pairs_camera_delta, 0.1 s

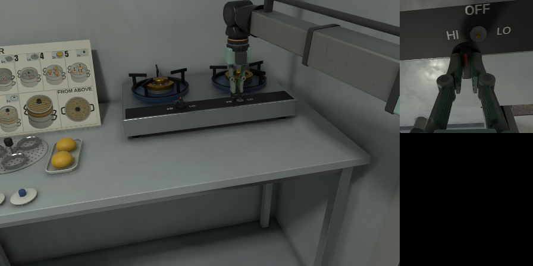R 119 -147 1040, 3 87 49, 99 -11 13, 11. Camera 531, -3 -87 -50

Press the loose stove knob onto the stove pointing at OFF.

position x=+15 y=-5 z=+22 rotation rx=+0.2 ry=-1.9 rz=-1.5 grip=-11
